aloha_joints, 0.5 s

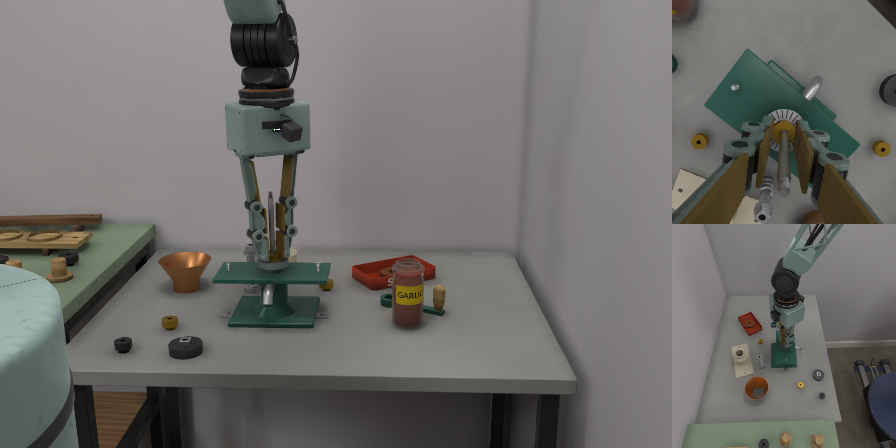R joints 59 52 100 0 28 -45, 444 -683 132, 0 0 -100, 23 97 0, 24. Torso joints 150. Base. Camera -550 45 512, 72 -64 -27, -66 -75 -1
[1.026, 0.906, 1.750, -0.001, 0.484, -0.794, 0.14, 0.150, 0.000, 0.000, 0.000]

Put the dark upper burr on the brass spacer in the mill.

[1.026, 0.907, 1.750, -0.001, 0.483, -0.794, 0.24, 0.150, 0.000, 0.000, 0.000]
